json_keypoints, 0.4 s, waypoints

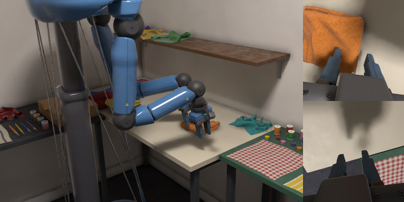R 389 -237 92, 20 5 -98, 95 21 21, 32. L 441 -23 62, 19 4 -98, -96 -22 -20, 46. Base. Camera -340 -1443 766, 35 87 -34, 92 -39 -5
{"right": {"points": [364.3, -242.5, 208.8, 363.8, -242.2, 86.0, 413.8, -230.9, 97.0]}, "left": {"points": [417.7, -28.2, 180.2, 409.0, -30.2, 56.0, 472.3, -15.7, 69.0]}, "base": [0.0, 0.0, 0.000]}

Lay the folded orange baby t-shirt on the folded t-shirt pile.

{"right": {"points": [364.6, -242.3, 208.8, 364.1, -242.0, 86.0, 414.0, -230.8, 97.0]}, "left": {"points": [424.9, -28.2, 139.1, 415.6, -31.0, 15.0, 478.6, -14.9, 27.6]}, "base": [0.1, 0.0, 0.000]}
